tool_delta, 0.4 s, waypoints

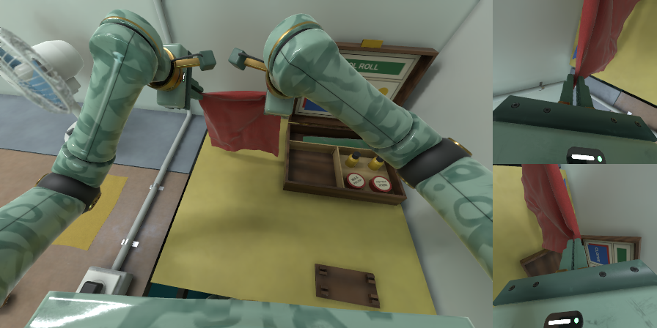R 63 279 394, -2 74 67, 13 -66 74, 2. L -120 285 419, 21 75 63, -9 65 -75, 8. Base. Head 3 54. Camera 1329, 0 81 58, 100 0 0

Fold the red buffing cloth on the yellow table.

R500500500500500500499 L500500500500500500499 B500500500 E501500
